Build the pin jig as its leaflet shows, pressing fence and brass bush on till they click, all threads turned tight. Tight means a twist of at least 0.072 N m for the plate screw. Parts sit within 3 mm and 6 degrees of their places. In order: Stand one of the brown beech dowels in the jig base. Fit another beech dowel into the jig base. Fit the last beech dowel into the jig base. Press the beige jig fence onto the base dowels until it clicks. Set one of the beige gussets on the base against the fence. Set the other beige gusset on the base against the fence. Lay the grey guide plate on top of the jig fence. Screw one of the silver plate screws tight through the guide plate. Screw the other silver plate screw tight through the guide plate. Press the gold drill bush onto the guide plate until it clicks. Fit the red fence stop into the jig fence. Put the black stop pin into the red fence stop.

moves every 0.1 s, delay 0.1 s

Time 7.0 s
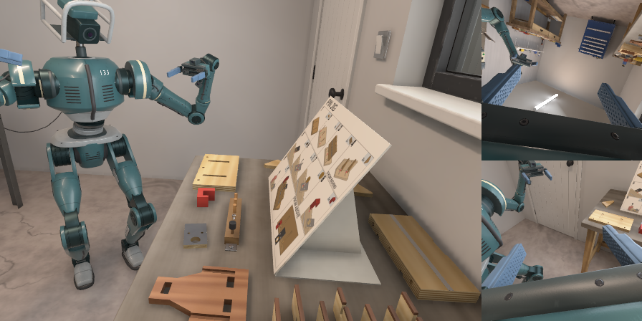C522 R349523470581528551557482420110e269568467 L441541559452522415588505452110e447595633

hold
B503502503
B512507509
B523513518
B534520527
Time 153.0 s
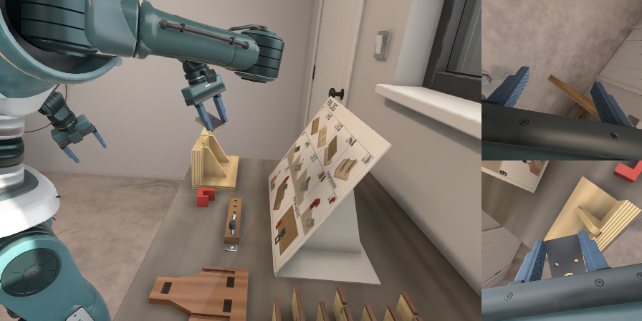C522 R485560461537593502436527428047e507509398 L378599493525587543580456541088e296519477

R495501511485473493500
R495501511486473493500
R496502509486474493500
R497504508488477494500
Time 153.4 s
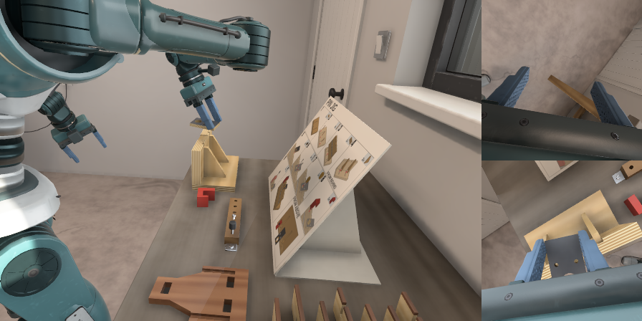C522 R483561466547588499479510403047e501504408 L378599493525587543580456541088e296519477

R498512506493486497500
R498516503
R499510501499499500500
hold
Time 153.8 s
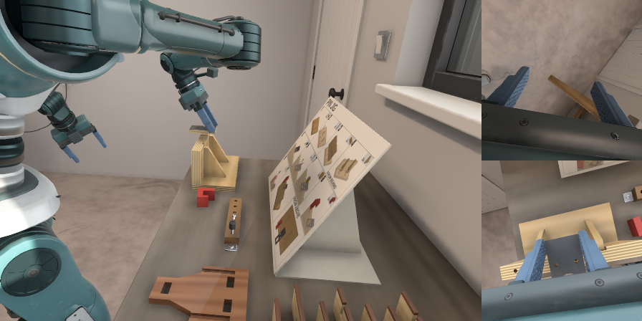C522 R482566469551586499496501400047e499506410 L378599493525587543580456541088e296519477

R500500500
hold
R500501500
R499503500500500501500
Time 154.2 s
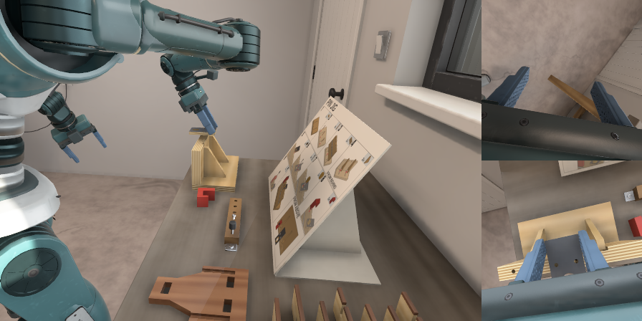C522 R482566469551586499496501400047e499506410 L378599493525587543580456541088e296519477

R499506500500500502500
R499507500
R499507500500501502500
R499506500
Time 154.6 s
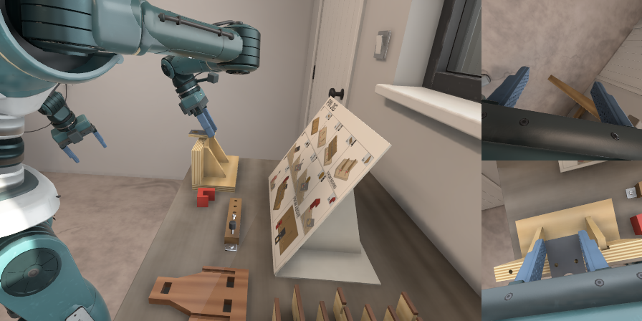C522 R481569469548588498496501400047e498508410 L378599493525587543580456541088e296519477

R500504500
R500504500
R500504499
hold
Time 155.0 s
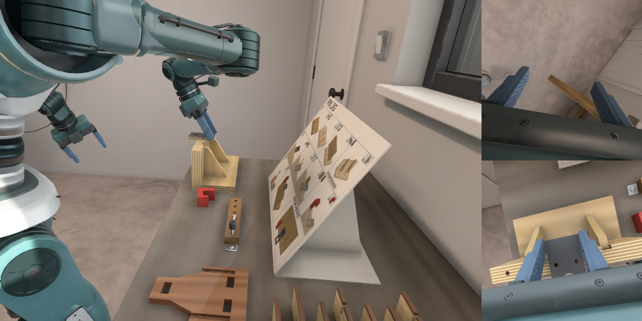C522 R481571469548588499495501400047e498509410 L378599493525587543580456541088e296519477

hold
R500500500
R500499500499500499515
hold
R500499500500500500500
hold
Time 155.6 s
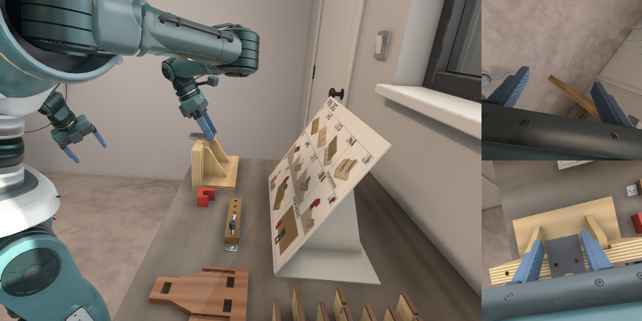C522 R481571469549587498495500400056e498509410 L378600493525587543580456541088e296519477

hold
hold
R500488497500498501500
R501476492499496502490
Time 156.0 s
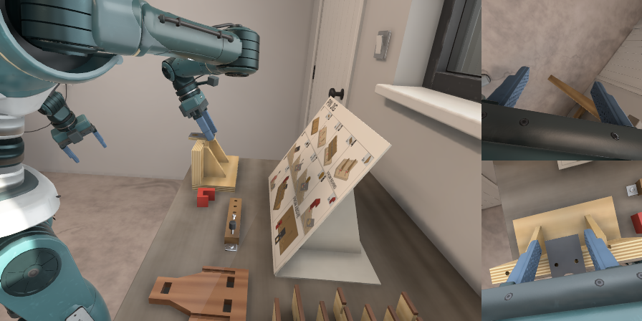C522 R481570469548588498496500400062e498509410 L378599493525587543580456541088e296519477

R502472477495489507500e520481481
R503476461491481512484
R508485450491476514500
R512496444491474514488
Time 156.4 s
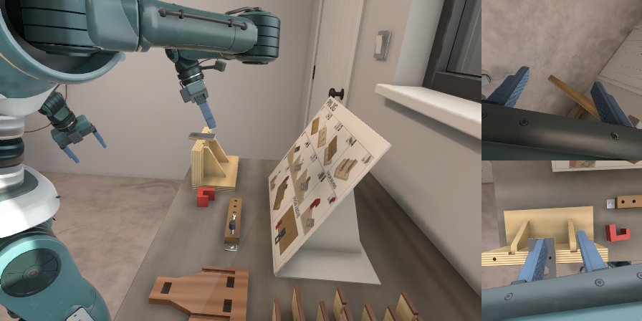C522 R482559456537593500517493402041e507502400 L378600493525587543580456541088e296519477

R516508443492473514500
R518519445493473513488
R518527448494473511500
R518531450495473509496
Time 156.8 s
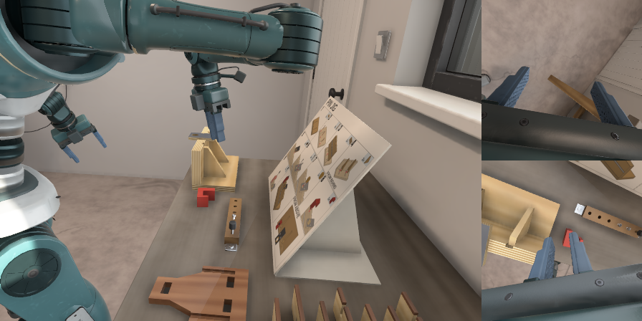C522 R489565429516599502561492421020e519503364 L378599493526587543580456541088e296519477

R518534452496474508500
R518535453497474507500
R517535455497474506500
R515533459497476505500
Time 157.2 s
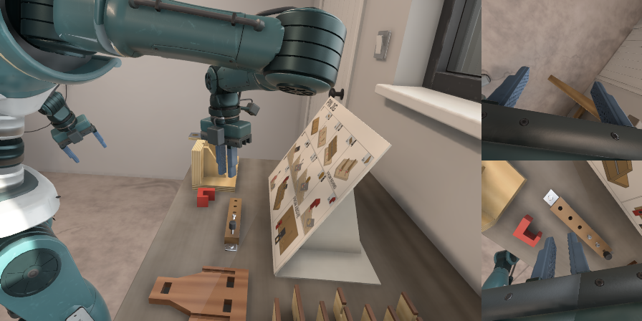C522 R497581409504600502587497451018e517506339 L378599493525587543580456541088e296519477

R511527467497481504500
R508520476498486502500
R505511488499492501500
R502503496
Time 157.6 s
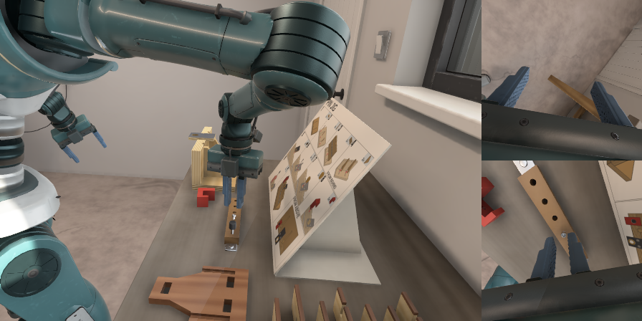C522 R500589398500600500595500470018e515506331 L378599493525587543580456541088e296519477

hold
hold
hold
hold
R500506501
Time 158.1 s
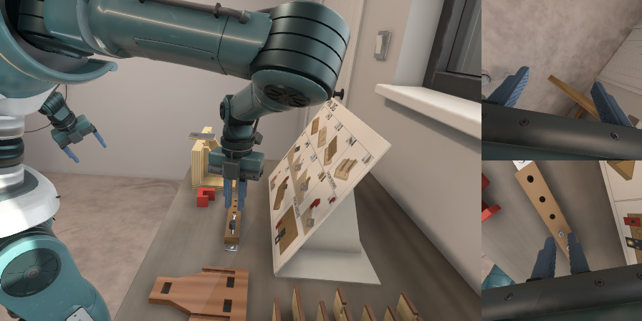C522 R500590398500600500596500471018e514506330 L378599493525587543580456541088e296519477

R499512501
R499514500e502501506
R500513500
hold
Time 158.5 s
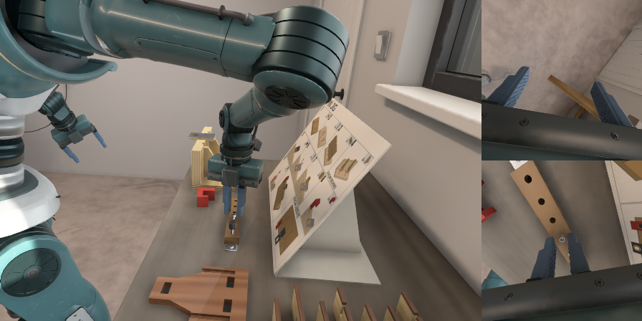C522 R500594398500600500596500471018e515507332 L378599493525587543580456541088e296519477

R500502500
R500500500501500500500
R500500500501500500482
hold
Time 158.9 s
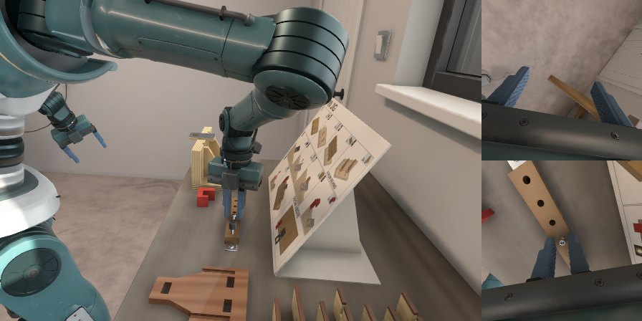C522 R500595398500600500596500471018e515507333 L378599493525587543580456541088e296519477

hold
hold
hold
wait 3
R499490504
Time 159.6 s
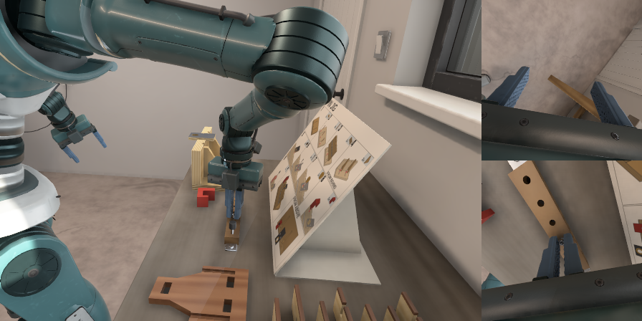C522 R500595398500600500596500471008e515507332 L378599493525587543580456541088e296519477

R496480511500498500500
R490475525500495500500
R485474537499493501500
R484471544499492501500
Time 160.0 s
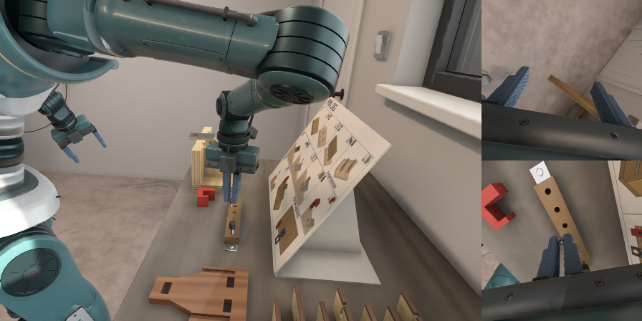C522 R497587406500600500597500475008e516506336 L378599493525587543580456541088e296519477

R483469546500492500500
R483468545501492500500
R483467544500493500500e500489547
R483468545500494500500e497487548
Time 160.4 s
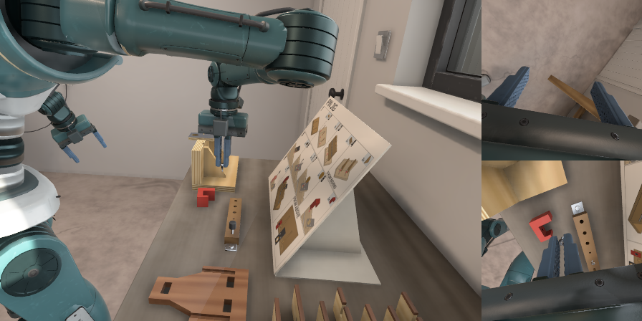C522 R489571428499600500599501489008e520503360 L378599493525587543580456541088e296519477

R482469547500495500500
R481473548500496500500
R481477549501497500500
R480484551501498500500
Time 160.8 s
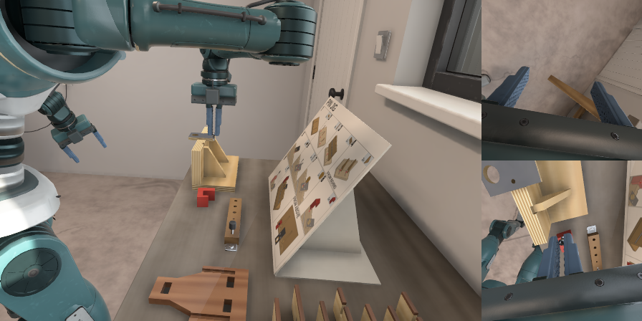C522 R482559449499600500600501495008e516499382 L378599493525587543580456541088e296519477

R480492552
R481501548500499500500e474499545
R485509540
R491517524
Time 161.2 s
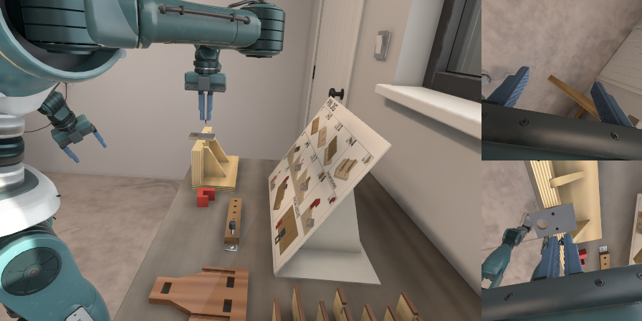C522 R475558468499600499600501497008e508499398 L378599493525587543580456541088e296519477

R497521510
R500514503
hold
hold
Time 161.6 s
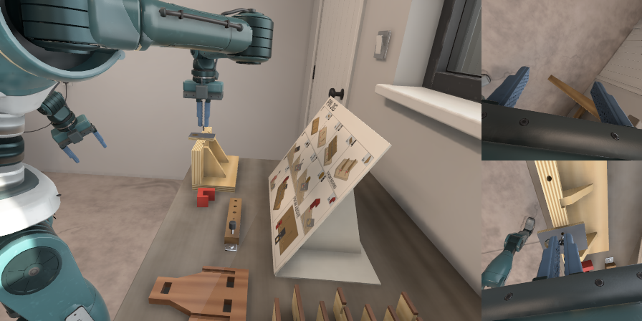C522 R474564473499600499600501496008e504502405 L378599493525587543580456541088e296519477

hold
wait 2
R500502499504500502500
R500504500508500503500
R501504500510500503500
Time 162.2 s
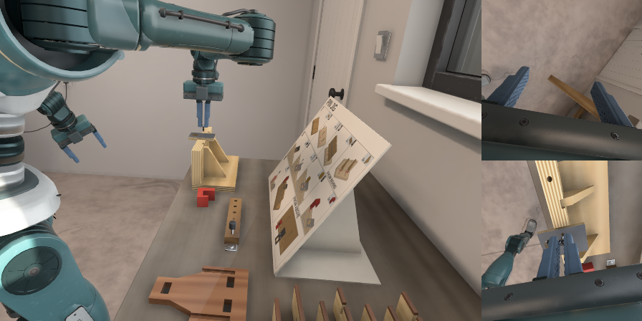C522 R474565473497600506600503497008e506503401 L378599493525587543580456541088e296519477

R500504500509500503500
R500505500505500502500
R500506500
hold
